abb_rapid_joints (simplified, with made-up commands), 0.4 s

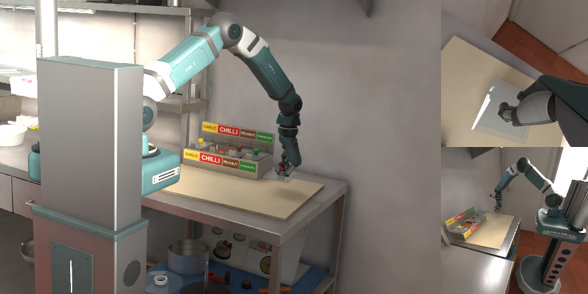R joints 22 47 88 46 81, 596 -178 890, 14 59 -80, -17 -78 -60, 0, tips 36 52 117, 21 42 64, 4 44 115. Torso joints 656. Base. Camera -958 -843 1395, 84 48 -25, 51 -86 5
MoveAbsJ [22.0,46.6,87.5,45.5,80.9], v10, fine, tool0;
g_MoveTo 0.0;
Set_thumb [35.6,51.5,117.1];
Set_index [20.6,41.9,63.8];
Set_middle [4.4,43.6,114.6];
Set_torso [655.8];
Set_base [0.0,0.0,0.0];

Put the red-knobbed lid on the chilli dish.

MoveAbsJ [12.8,41.2,89.9,48.5,91.1], v300, fine, tool0;
Set_thumb [30.5,51.2,117.8];
Set_index [20.9,41.0,64.5];
Set_middle [4.8,41.9,113.7];
Set_base [-0.1,0.0,0.0];
